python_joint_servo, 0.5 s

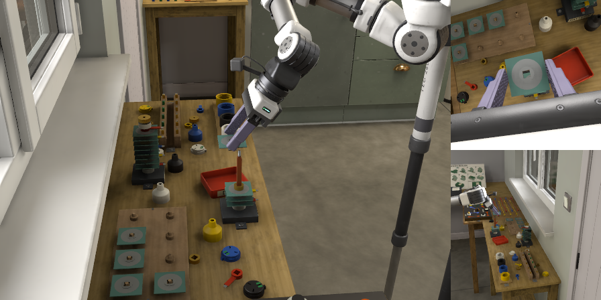R joints 36 108 -93 129 -114 81 99, 695 177 197, 58 -1 -81, -1 -100 0, 57. Torso joints 666. Base. Camera 795 1219 737, -7 -87 -48, -100 8 0
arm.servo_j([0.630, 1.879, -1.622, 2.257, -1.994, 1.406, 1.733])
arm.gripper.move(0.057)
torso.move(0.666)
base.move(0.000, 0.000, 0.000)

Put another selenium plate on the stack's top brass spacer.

arm.servo_j([0.627, 1.885, -1.643, 2.307, -2.008, 1.410, 1.789])
arm.gripper.move(0.047)
torso.move(0.665)
